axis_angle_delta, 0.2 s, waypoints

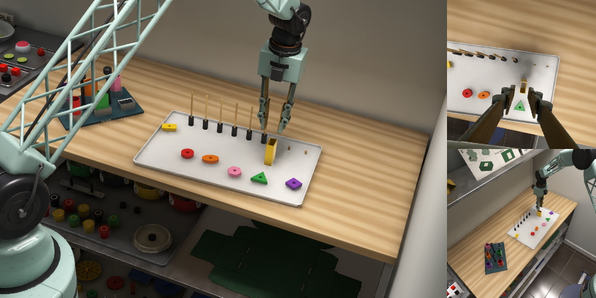R 821 -304 998, 0 2 -100, 8 -100 -2, 39. Base. Camera -691 -732 1987, 76 29 -57, 40 -91 7

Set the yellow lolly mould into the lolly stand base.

position: 0.1 -0.5 -1.8; rotation: -0.87 -0.34 0.35 1.1
base: 0.0 0.0 0.0
